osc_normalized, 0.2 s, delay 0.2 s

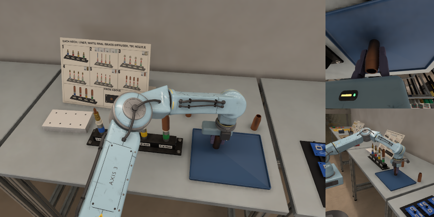R 568 -344 41, 0 0 -100, -6 -100 0, 27. Base. Camera 48 -173 717, 71 6 -70, 6 -100 -3

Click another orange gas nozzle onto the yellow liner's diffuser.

[0.001, 0.003, 0.029, 0.000, 0.000, 0.000, 1.00, 0.000, 0.000, 0.000]
